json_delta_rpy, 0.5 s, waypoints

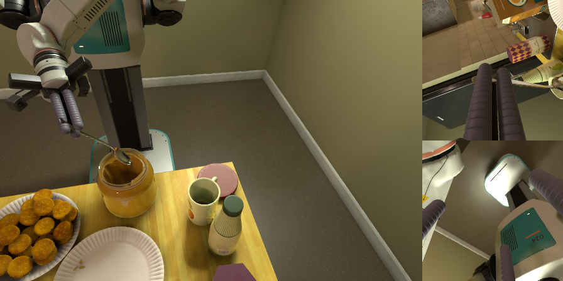R 346 -86 412, 0 0 -100, 0 -100 0, 116. L 690 -11 297, 95 26 -20, -21 2 -98, 9. Camera 1071 124 649, -64 23 -73, 25 97 8

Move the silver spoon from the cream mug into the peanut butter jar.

{"right": {"position": {"x": 0.1, "y": 0.1, "z": 0.2}, "rotation": {"roll": -0.1, "pitch": 0.0, "yaw": 0.0}}, "left": {"position": {"x": -7.5, "y": -23.6, "z": -3.7}, "rotation": {"roll": 2.4, "pitch": 1.4, "yaw": -4.6}, "grip": 0.00}}
